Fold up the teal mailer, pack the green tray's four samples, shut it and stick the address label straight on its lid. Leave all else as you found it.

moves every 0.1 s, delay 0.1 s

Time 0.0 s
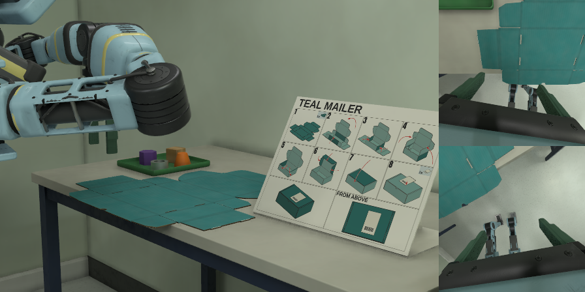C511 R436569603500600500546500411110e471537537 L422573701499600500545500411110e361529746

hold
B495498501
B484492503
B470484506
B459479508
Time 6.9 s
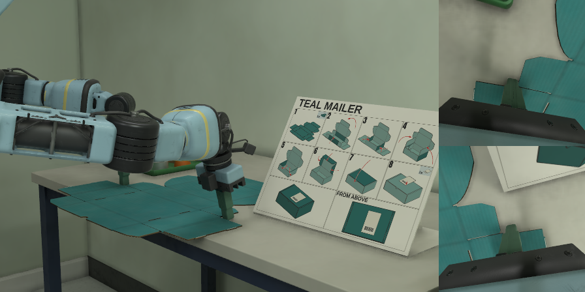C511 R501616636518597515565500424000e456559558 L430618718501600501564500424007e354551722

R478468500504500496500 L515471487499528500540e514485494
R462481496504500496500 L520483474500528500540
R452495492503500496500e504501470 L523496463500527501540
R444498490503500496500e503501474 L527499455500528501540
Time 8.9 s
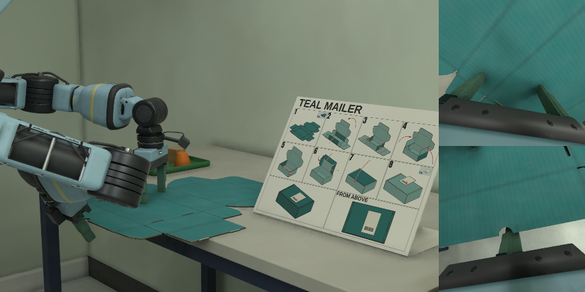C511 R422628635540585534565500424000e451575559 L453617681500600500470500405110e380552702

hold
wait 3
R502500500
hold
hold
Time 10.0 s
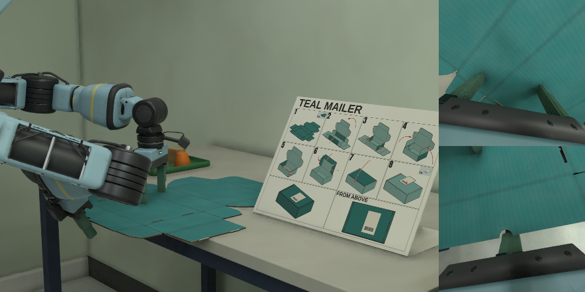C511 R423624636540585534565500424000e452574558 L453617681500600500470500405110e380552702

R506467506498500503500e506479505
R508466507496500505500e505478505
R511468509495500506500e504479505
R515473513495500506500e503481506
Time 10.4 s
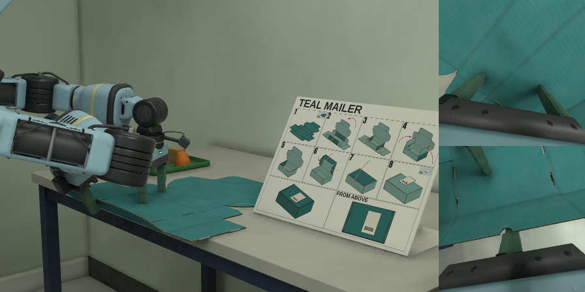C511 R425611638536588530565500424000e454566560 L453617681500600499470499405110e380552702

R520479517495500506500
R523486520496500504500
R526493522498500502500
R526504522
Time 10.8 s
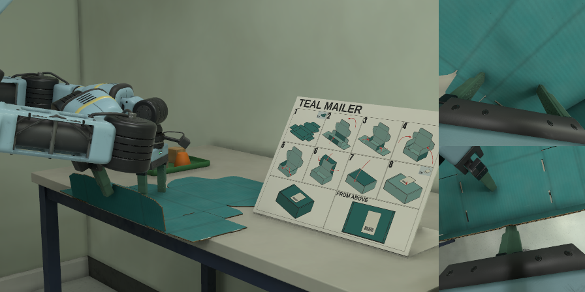C511 R433603644529593524565500424000e455560563 L453617681500600500470500405110e380552702

R525513521500500500500
R522520519
R519523515
R512516509
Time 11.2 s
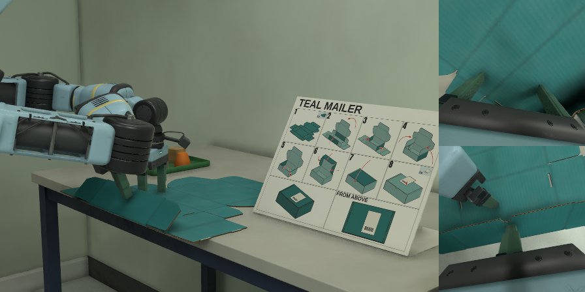C511 R442608652528593524565500424000e453561566 L453617681500600500470500405110e380552702

R505511503e500501500
R494498491e504496493
R483486476499500501500e507493486
R486487459498500502500e511495470
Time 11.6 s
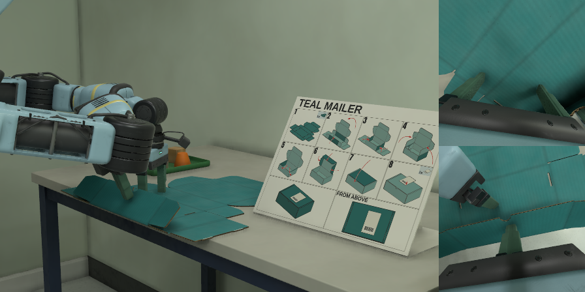C511 R441607650529593525565500424000e454561566 L453617681500600500470500405110e380552702

R498496449497500503500e512499458
R512505446497500504500e510502449
R522510448497500504500e507502445
R528513452497500504500e503501445
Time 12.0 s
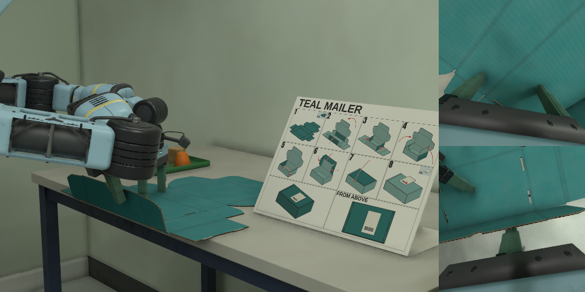C511 R442605629525594522565500424000e458560549 L453617681500600500470500405110e380552702

R530516459497500504500e500501451
R532517477497500503500
R533516496496501504500
R531510512491501509500
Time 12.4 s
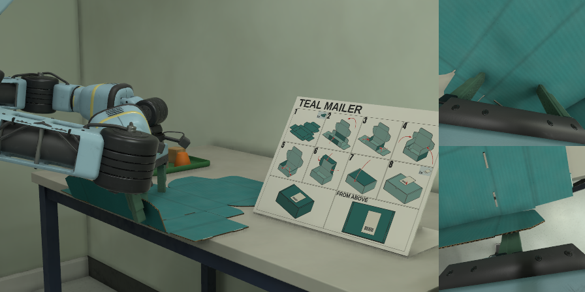C511 R454612616520596518565501424000e459561530 L453617681500600500470500405110e380552702

R528503521487500514500
R520499529488500514500
R514499534492500510500
R502500539
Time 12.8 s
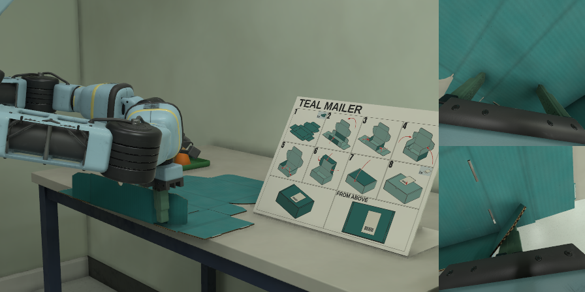C511 R465613624502600502564500424000e459560543 L454617682500600500471499404109e380552702

R491501541499499501500
R479501538500499500500e492498536
R504500494500500500500e502499493 L501501502500500500500
hold
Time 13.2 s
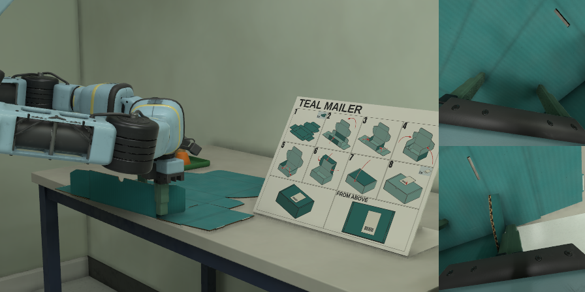C511 R462613637499600500565501424000e456559559 L453617682499600499470499405110e380552702

hold
hold
hold
hold
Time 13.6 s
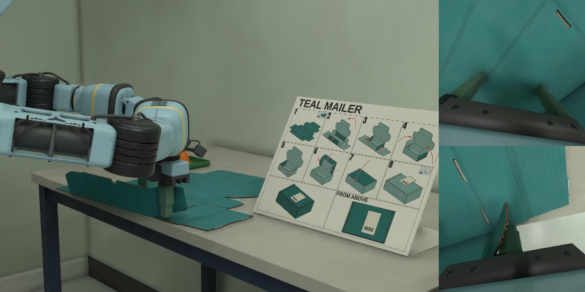C511 R466613632499600500565501424000e457560554 L453617683499600500470499405110e380552702

hold
hold
hold
L501494506500496500500
L501488513500493499500
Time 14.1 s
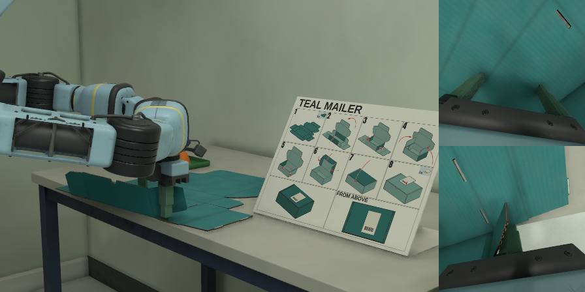C511 R466613632500600500565500424000e457559554 L453617683499600500470499405110e380552702

L498490520500492499500
R501500500 L496499521500493499500
R504500501500497500500 L497507514500495500500
R509499503499494499500 L499512505
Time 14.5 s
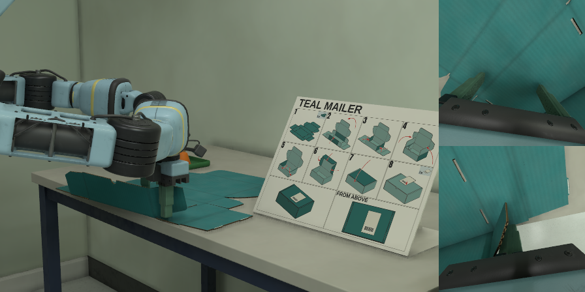C511 R466613631500600500565500424000e457559554 L453614690500600500480500402110e377551705

R511498503499492499500 L500514500
R510499505500492500500 L500513500
R508501517500495500500 L500511500
R505502530
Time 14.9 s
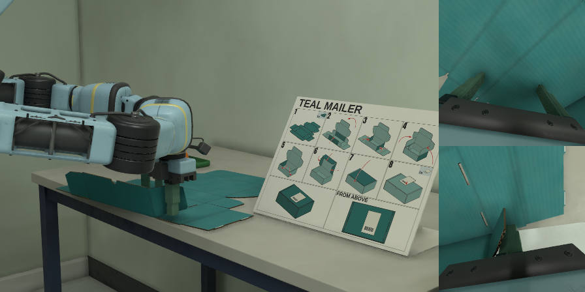C511 R470612633500600500572499431000e457558556 L452617691500600500482500402110e377553705

R497502536
R489501533
R480500527
R473500521
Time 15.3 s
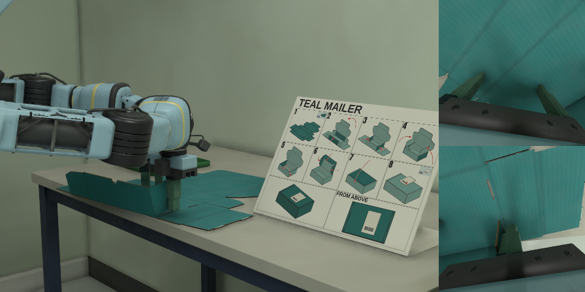C511 R468613646500600499573499432000e452558571 L452617691500600500482500402110e377553705

R468501512e497500506
R468501504
R480501500
R492501502501500500500
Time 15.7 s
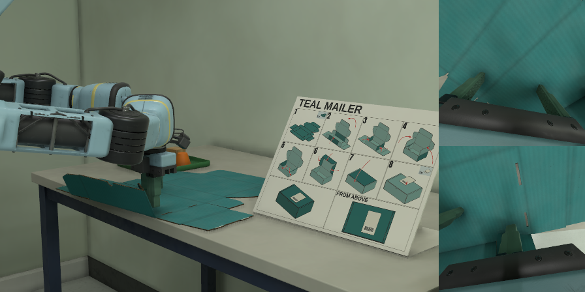C511 R455613651501600499573499432000e450559574 L452617691500600500482500402110e377553705

R493500509504500497500
R487500516508500493500
R483500520510500491500
R484500519510500491500
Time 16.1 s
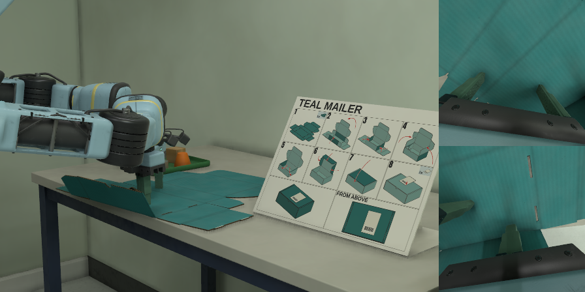C511 R450613655506600506573499432000e450559574 L452617691500600500482500402110e377553705

R490500512506500495500
hold
hold
R502501500500500500500
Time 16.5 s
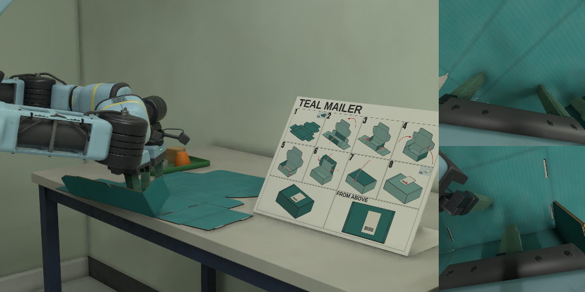C511 R445612660515598515573499432000e450560575 L452617691500600500482500402110e377553705

hold
hold
hold
hold
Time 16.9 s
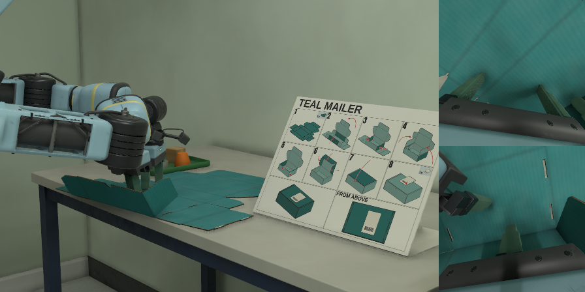C511 R446612660515598515573499432000e450560575 L452617691500600500482500402110e377553705

hold
L498496504500491500460
R504500501 L494483510500482500460
R519492503502500498500 L488480519500478499460e485487516
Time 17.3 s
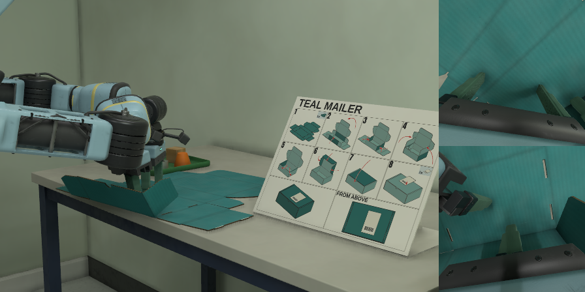C511 R446612660515598515573499432000e450560575 L452617691500600500487499401108e377553705

R535484504504500496500 L481488527500477499460e479490520
R545482504505500495500 L478496532500477500460e477496520
R547485504505500495500 L477500533499477501460e475499519
R547488502505500495500 L477500532499478500460
